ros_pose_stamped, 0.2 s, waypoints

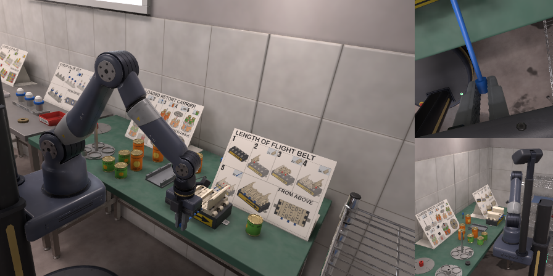R 175 -445 61, 0 0 -100, 0 -100 0, 13. Base. Camera -426 -869 693, 79 48 -39, 56 -82 11
pose: {position: {x: 0.1755, y: -0.4452, z: 0.0608}, orientation: {x: 1.000, y: -0.002, z: -0.002, w: 0.001}}
gripper: {position: 0.0126}
base: {forward: 0.0000, left: 0.0000, turn_left: 0.000}

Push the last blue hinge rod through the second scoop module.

pose: {position: {x: 0.1933, y: -0.4452, z: 0.0613}, orientation: {x: 1.000, y: -0.002, z: -0.002, w: 0.001}}
gripper: {position: 0.0003}
base: {forward: 0.0000, left: -0.0001, turn_left: 0.000}
